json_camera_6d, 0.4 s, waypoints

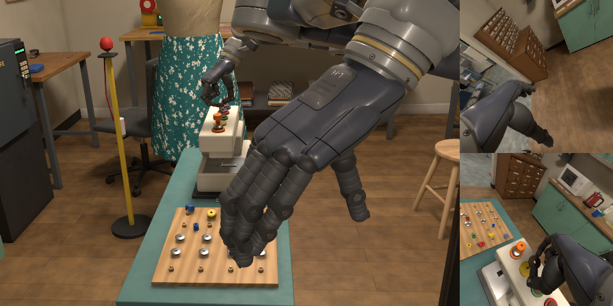R -33 -140 1365, 10 96 27, -90 20 -38, 13, tips 18 27 107, 19 65 109, 7 45 63, -10 42 56, -22 42 51. L 59 60 392, 4 92 39, 95 -16 27, 96, tips 15 12 123, 21 -106 124, 4 -106 125, -13 -107 122, -28 -104 102. Base. Camera 661, -4 -92 -39
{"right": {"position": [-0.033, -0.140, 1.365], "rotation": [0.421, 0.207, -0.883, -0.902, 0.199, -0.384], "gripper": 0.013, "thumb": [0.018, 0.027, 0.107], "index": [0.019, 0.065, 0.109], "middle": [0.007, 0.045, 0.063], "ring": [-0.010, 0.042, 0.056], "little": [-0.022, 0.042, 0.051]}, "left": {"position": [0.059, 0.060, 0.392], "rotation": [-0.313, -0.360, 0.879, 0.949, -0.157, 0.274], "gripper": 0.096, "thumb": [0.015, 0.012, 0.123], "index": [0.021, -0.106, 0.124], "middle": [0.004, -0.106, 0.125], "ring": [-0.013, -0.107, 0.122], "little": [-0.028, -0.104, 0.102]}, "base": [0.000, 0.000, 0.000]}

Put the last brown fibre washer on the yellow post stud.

{"right": {"position": [-0.034, -0.132, 1.372], "rotation": [0.420, 0.213, -0.882, -0.902, 0.201, -0.381], "gripper": 0.000, "thumb": [0.018, 0.036, 0.103], "index": [0.020, 0.055, 0.104], "middle": [0.007, 0.044, 0.063], "ring": [-0.010, 0.042, 0.057], "little": [-0.021, 0.042, 0.051]}, "left": {"position": [0.059, 0.060, 0.392], "rotation": [-0.313, -0.362, 0.878, 0.949, -0.158, 0.273], "gripper": 0.096, "thumb": [0.015, 0.012, 0.123], "index": [0.021, -0.106, 0.124], "middle": [0.004, -0.106, 0.125], "ring": [-0.013, -0.107, 0.122], "little": [-0.028, -0.104, 0.102]}, "base": [0.000, 0.000, 0.000]}
